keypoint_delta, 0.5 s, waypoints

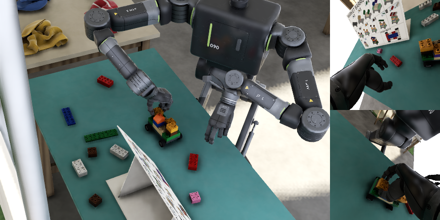R 75 1251 1307, 0 100 0, 82 0 57, 35, tips 15 22 124, 24 72 125, 6 72 125, -10 43 56, -22 41 51. L 278 1239 1182, 0 100 0, 43 0 90, 45, tips 15 -17 124, 24 -77 126, 6 -76 126, -10 -40 66, -22 -40 59. Base. Camera 1341, 6 69 72, 100 -8 0

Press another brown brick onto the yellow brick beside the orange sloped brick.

R465467475483499512516499489t500495501i500505501m500505501r500498509l501498508 L500499501502501504498500496t500500500i500500500m500499500r500500499l500500499 B500500500
